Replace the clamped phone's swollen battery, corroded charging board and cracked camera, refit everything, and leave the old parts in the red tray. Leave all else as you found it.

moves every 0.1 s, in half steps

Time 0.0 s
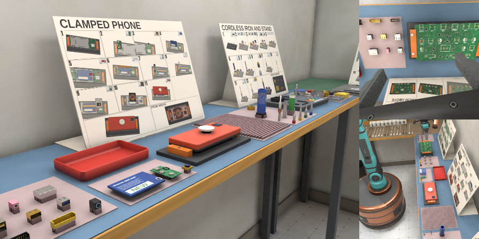C515 R427518337500600500452500412110

R503498499500500500460
R511500509500496500460
R526504526500488500460
R546508552500478500467
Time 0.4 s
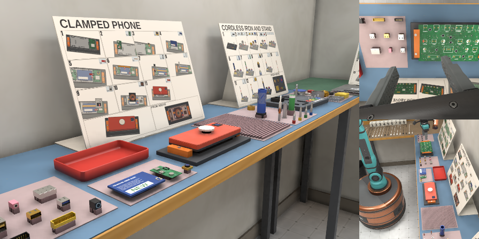C515 R429519340500600500456500410058

R565510573500470500500
R580514590500464500500
R585516596500460500500
R587516597502460501500
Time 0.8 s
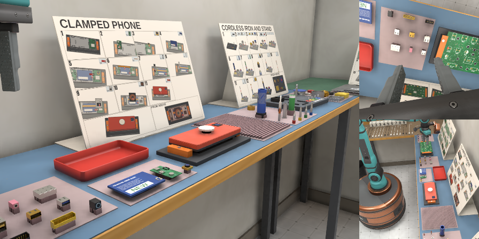C515 R443522356500600499478499402047

R587516597503460499500
R587516597503460499500
R587516597501460498500
R587516597501460498500
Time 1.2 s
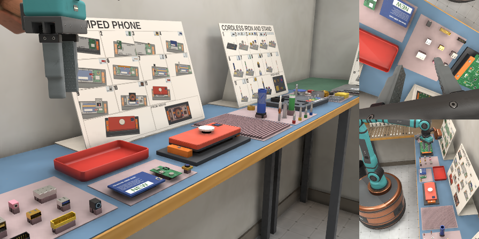C515 R458525374500600499503499400047

R587516597501458498500
R586516599503458499500
R586514599503460499500
R585516596503460499500
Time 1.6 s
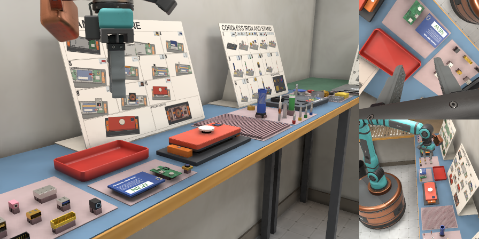C515 R474528393500600500528500404047

R585516596501460498500
R585516596501460498500
R587514597500460500500
R587514597502460501500
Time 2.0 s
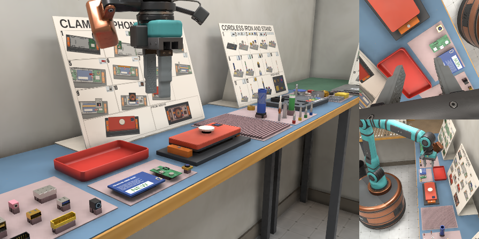C515 R489532411499600499552500415047

R587516597503460499500
R584520596503460499500
R582526593501460498500
R569532579501468498500
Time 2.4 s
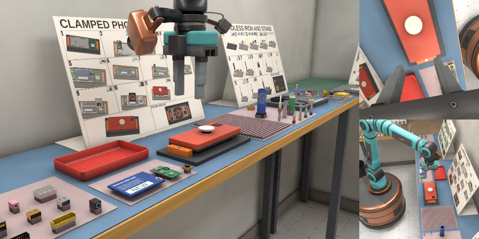C515 R504536429499600500572500430047

R550534556501476498500
R527528529
R512514512503494499500
hold
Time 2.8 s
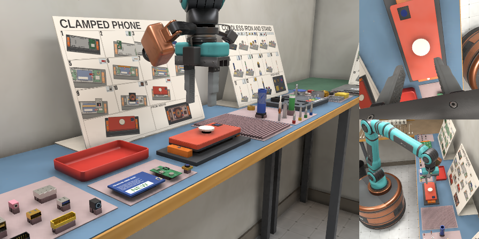C515 R509541435500600500577500436047

hold
R499496497500500500500
R499498497
R505510498
R513532501500502500500
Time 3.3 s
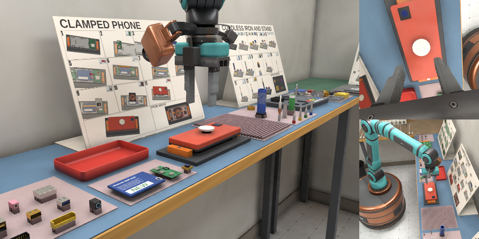C515 R509541435500600500577500436047

R518554503
R517572505
R514568504
R506556500
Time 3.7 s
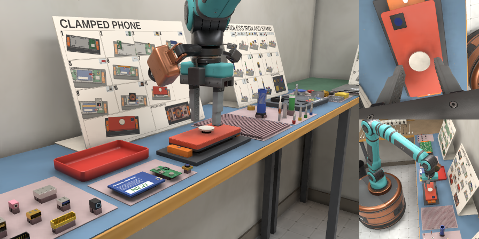C515 R512553436500600500577500436047

R503532499
R502514496
hold
hold
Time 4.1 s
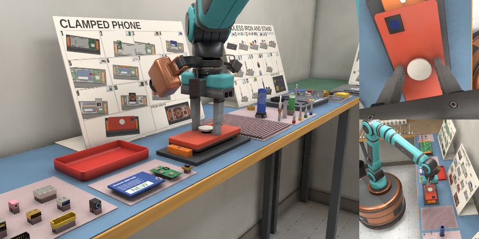C515 R512557436500600500577500436047

R502502496500500500478
hold
hold
R501502498
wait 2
R501496498
R501492498
R501486498
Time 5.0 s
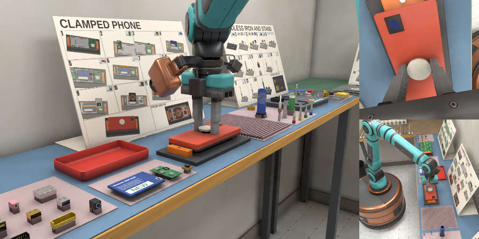C515 R512557436500600500577500436034

R501480498
R501474498
R501478498
R499484497
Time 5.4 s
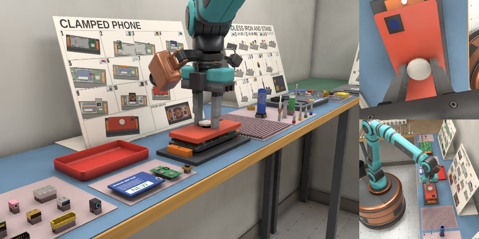C515 R512554436500600500577500436034

hold
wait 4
R502496496
R502494494
hold
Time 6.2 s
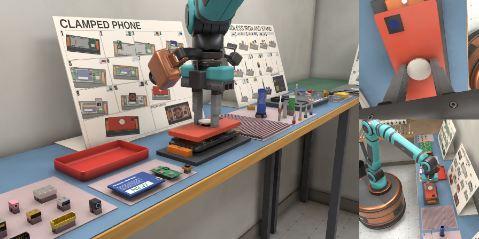C515 R512553436500600500577500436034

hold
hold
R490492509
R474488521
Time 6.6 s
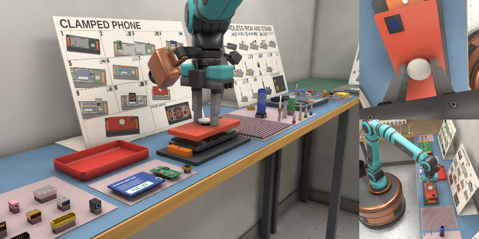C515 R511552436500600500577500436034

R450488542
R434492555
R424506563
R426522562
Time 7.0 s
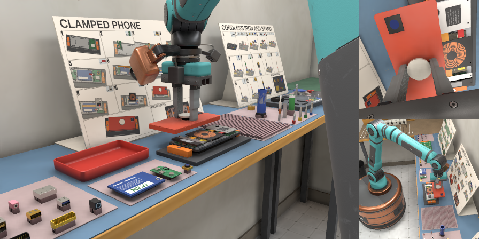C515 R499553447500600500577500436034

R445544549
R466556529
R487550510
R496536500
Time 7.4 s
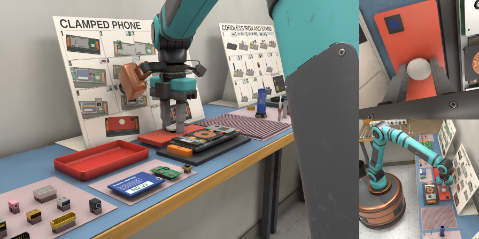C515 R493561452500600500577500436034

R499516497
hold
hold
hold
R501498498500500500510
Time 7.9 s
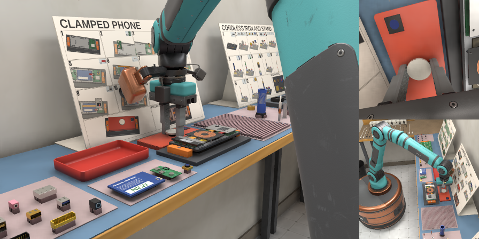C515 R493564452500600500577500436034

R501498498500500500508
hold
hold
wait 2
R502474494
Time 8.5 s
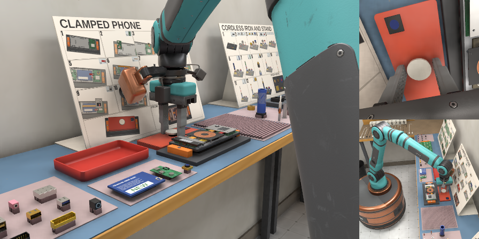C515 R493564452500600500577500436042

R507454488
R525438465
R545440439500500500536
R562458415
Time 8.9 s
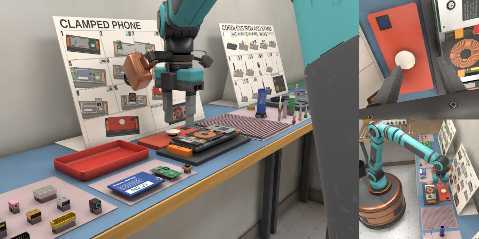C515 R498554445500600500577500436065

R567480407
R556500419
R540510441
R522510468
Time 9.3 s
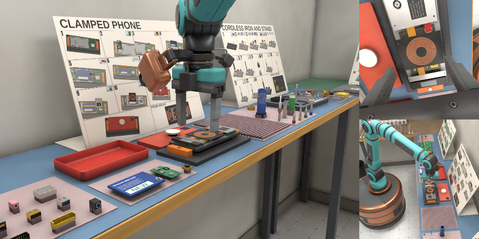C515 R507554433500600500577500436078

R511504485
hold
hold
hold
R501506498
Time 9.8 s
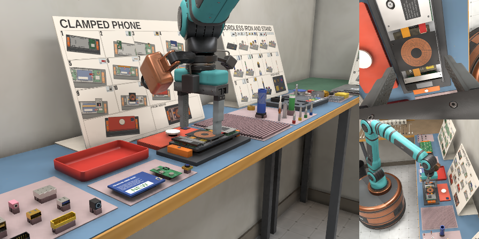C515 R508555431500600500577500436078

R501516498
R501520498
R501516498
hold
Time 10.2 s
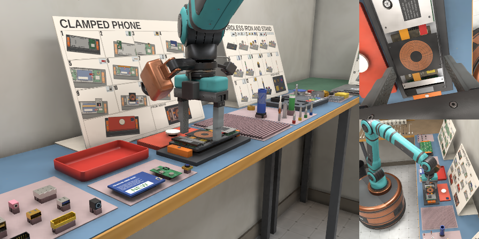C515 R508558431500600500577500436078

hold
hold
R501498498500500500483
hold
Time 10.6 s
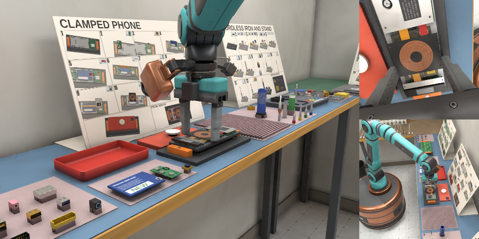C515 R508559431500600500577500436069

hold
hold
hold
R502498496500500500504
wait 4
R502492496
R502486496
R502478496
R501476498
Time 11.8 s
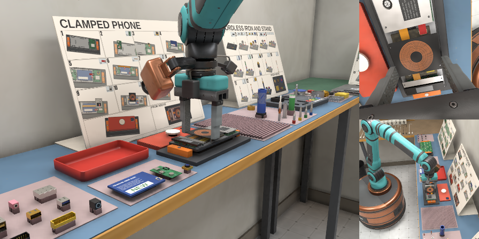C515 R508558431500600500577500436069

hold
hold
hold
R502488516
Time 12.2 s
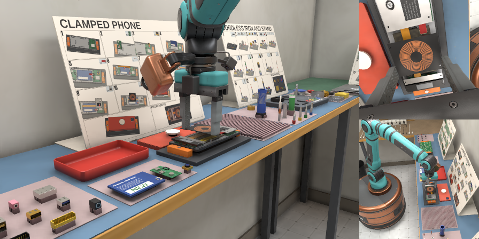C515 R508555431500600500577500436069

R503480538
R508482573
R511488598
R514494616
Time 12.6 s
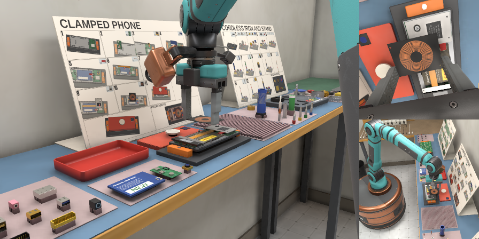C515 R510553445500600499577499436069

R514498623
R514504623
R511514618
R510536595
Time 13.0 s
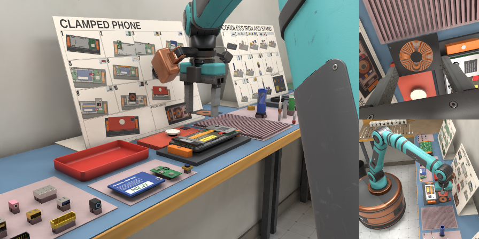C515 R511554465500600499577499436069

R508554568
R505554535
R504540512
R501520498
